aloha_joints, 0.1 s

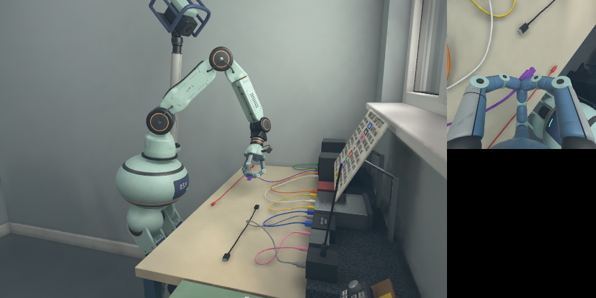R joints -22 34 115 135 -53 36, 382 25 86, -5 -59 -81, -91 -31 28, 2, tips 0 -10 132, 6 3 130, -8 6 132. Torso joints 286. Base. Camera 692 -1206 487, -32 92 -21, 95 32 -3
[-0.389, 0.601, 2.002, 2.356, -0.919, 0.624, 0.01, 0.000, -0.010, 0.132, 0.006, 0.003, 0.130, -0.008, 0.006, 0.132, 0.286, 0.000, 0.000, 0.000]

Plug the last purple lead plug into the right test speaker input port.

[-0.430, 0.600, 1.994, 2.216, -0.882, 0.552, 0.00, 0.000, -0.005, 0.129, 0.002, 0.001, 0.128, -0.002, 0.002, 0.128, 0.286, 0.000, 0.000, 0.000]
